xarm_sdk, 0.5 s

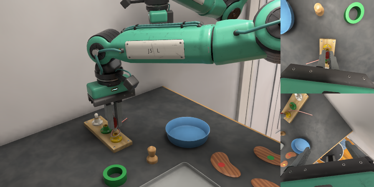R 576 -49 1039, 0 0 -100, 0 -100 0, 110. L 712 145 907, 0 1 -100, 89 46 1, 11. Camera 633 797 1307, 1 -90 -44, -100 2 -6
right.set_servo_cartesian([575.7, -48.9, 1039.0, 179.9, 0.2, 0.0])
right.set_gripper_position(850)
left.set_servo_cartesian([711.6, 145.3, 907.1, 179.7, -0.2, 117.1])
left.set_gripper_position(86)

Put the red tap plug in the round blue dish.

right.set_servo_cartesian([575.7, -48.8, 1039.0, 179.9, 0.1, 0.0])
left.set_servo_cartesian([701.2, 145.4, 1002.7, 179.9, -0.4, 95.8])
left.set_gripper_position(64)
